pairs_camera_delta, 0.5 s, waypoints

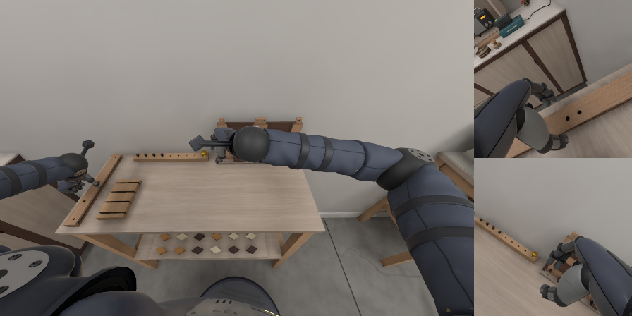R -66 -15 516, -31 52 80, -20 -86 48, 35, tips 15 22 124, 24 72 125, 6 71 125, -10 40 66, -21 39 59. L -619 115 666, -1 54 84, 100 -2 2, 58, tips 15 -10 124, 24 -83 126, 6 -83 125, -10 -41 66, -22 -39 60. Base. Head 12 47. Camera 616, 0 -68 -73

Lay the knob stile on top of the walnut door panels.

R: position x=+0 y=+0 z=+0 grip=+1 thumb thumb_x=+0 thumb_y=+0 thumb_z=+0 middle middle_x=+0 middle_y=+0 middle_z=+0 ring ring_x=+0 ring_y=+0 ring_z=+0 little little_x=+0 little_y=+0 little_z=+0 | L: position x=+1 y=+21 z=+23 rotation rx=+0.0 ry=+0.0 rz=+0.2 grip=+1 thumb thumb_x=+0 thumb_y=+0 thumb_z=+0 index index_x=+0 index_y=+0 index_z=+0 middle middle_x=+0 middle_y=+0 middle_z=+0 ring ring_x=+0 ring_y=-1 ring_z=-1 little little_x=+0 little_y=+0 little_z=-1 | base forward=+0 left=+0 turn_left=+0.0 | head pan=+0.1 tilt=+0.0
